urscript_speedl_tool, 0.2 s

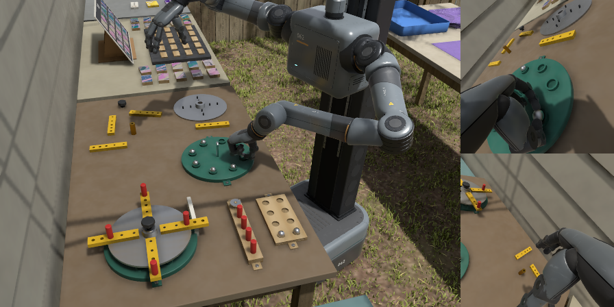R -205 533 1365, 0 100 0, -81 0 -58, 96, tips 17 -13 122, 29 106 123, 6 107 125, -18 107 121. L 40 850 1160, 1 100 0, 87 -1 -49, 5, tips 16 -30 107, 25 -60 109, 6 -45 64, -13 -42 57. Base. Camera 871, 0 58 81, 100 0 0

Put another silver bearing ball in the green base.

speedl(in_tool([0.000, 0.000, 0.000, 0.00, 0.00, 0.00]), a=5) # right
rq_move(0) # right
set_thumb([0.000, 0.000, 0.000]) # right
set_index([0.000, 0.000, 0.000]) # right
set_middle([0.000, 0.000, 0.000]) # right
set_ring([0.000, 0.000, 0.000]) # right
speedl(in_tool([0.000, -0.001, 0.005, 0.00, 0.00, 0.00]), a=5) # left
rq_move(255) # left
set_thumb([-0.001, 0.017, 0.008]) # left
set_index([0.002, -0.019, 0.010]) # left
set_middle([0.000, 0.000, 0.000]) # left
set_ring([-0.001, -0.006, -0.006]) # left
set_base([0.000, 0.000, 0.00])
